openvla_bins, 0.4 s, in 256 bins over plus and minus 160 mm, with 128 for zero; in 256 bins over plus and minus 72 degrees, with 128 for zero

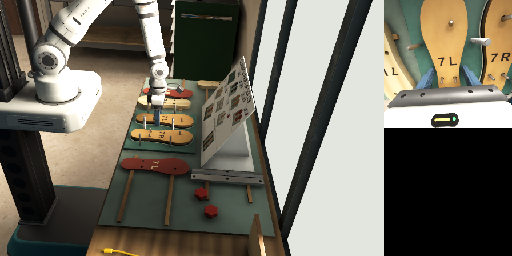R -141 -44 1394, -6 82 57, -2 57 -82, 70. Base. Camera 811, 6 -82 -57

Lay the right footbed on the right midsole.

130 94 115 128 128 128 183 128 128 128
